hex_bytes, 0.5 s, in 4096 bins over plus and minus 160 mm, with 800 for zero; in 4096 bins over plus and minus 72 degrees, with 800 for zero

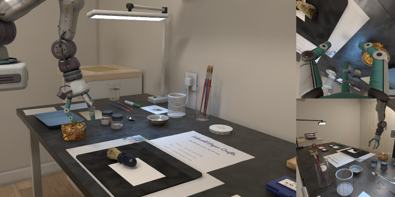R -201 293 1002, 28 96 -3, -61 20 76, 67, tips 0 -43 124, 34 19 123, -34 19 124. Camera 397, 0 22 97, 100 -1 0

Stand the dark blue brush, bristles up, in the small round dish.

86D4469259EF6F6862A3880085E7F97B47D87EE84C7D87EE
